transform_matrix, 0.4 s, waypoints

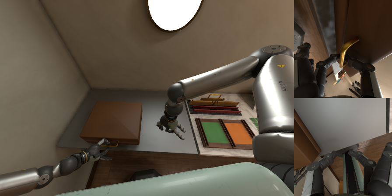R 368 -159 192, 0 0 -100, -45 -89 0, 29, tips 0 -24 145, 23 103 129, 0 22 147, -23 100 132. L 369 213 70, 51 -57 -65, 73 -12 67, 0, tips 0 8 139, 23 -86 141, 0 -5 144, -23 -87 141. Base. Head -8 48. Camera 132 -10 767, 66 -9 -75, -14 -99 0
right matrix: 0.891 -0.454 0.000 0.368 -0.454 -0.891 0.000 -0.159 0.000 0.000 -1.000 0.192; gripper: 0.029; thumb: 0.000 -0.024 0.145; index: 0.023 0.103 0.129; middle: 0.000 0.022 0.147; ring: -0.023 0.100 0.132
left matrix: 0.462 0.728 0.506 0.369 0.814 -0.122 -0.567 0.213 -0.352 0.674 -0.649 0.070; gripper: 0.000; thumb: 0.000 0.008 0.139; index: 0.023 -0.086 0.141; middle: 0.000 -0.005 0.144; ring: -0.023 -0.087 0.141
base: 0.000 0.000 0.000
head: -0.136 0.838

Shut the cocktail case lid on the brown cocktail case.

right matrix: 0.891 -0.454 0.000 0.368 -0.454 -0.891 0.000 -0.159 0.000 0.000 -1.000 0.193; gripper: 0.028; index: 0.023 0.102 0.129; middle: 0.000 0.023 0.146; ring: -0.023 0.103 0.128
left matrix: 0.462 0.728 0.507 0.369 0.815 -0.122 -0.567 0.213 -0.351 0.675 -0.649 0.070; gripper: 0.031; thumb: 0.000 0.025 0.144; index: 0.023 -0.102 0.130; middle: 0.000 -0.023 0.148; ring: -0.023 -0.100 0.132
